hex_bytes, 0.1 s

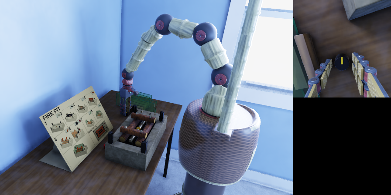R -87 757 1363, -1 100 0, -57 0 -82, 47. Base. Camera 793, 3 43 90, 100 -8 0

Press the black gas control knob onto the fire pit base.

800800800800800800F1D800800800
